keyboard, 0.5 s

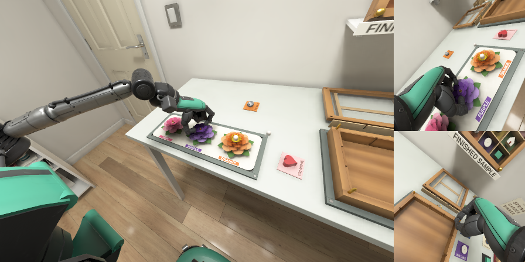R 468 195 141, 0 100 -1, 51 0 86, 0, tips 14 42 123, 19 52 125, 6 44 68, -10 41 61, -21 40 55. L -32 303 325, 7 100 -6, -86 3 -51, 20, tips 17 -22 106, 17 -70 108, 6 -44 69, -10 -41 61, -22 -40 55. Base. Head 31 30. Camera 1165, -10 69 72, 99 15 0

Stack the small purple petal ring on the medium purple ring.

L> f2 x2 thumb 0 1 1 index -1 -1 0
